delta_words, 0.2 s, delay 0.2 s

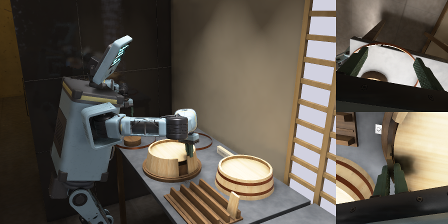R 109 760 1522, 9 99 -9, -73 13 67, 10. L -323 753 2154, 0 100 -2, 89 0 46, 88. Base. Camera 884, 0 32 95, 100 1 0

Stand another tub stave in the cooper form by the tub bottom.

R left 2 down 5 away 2 tipnear 1 tipright 2 close 10 B500500500
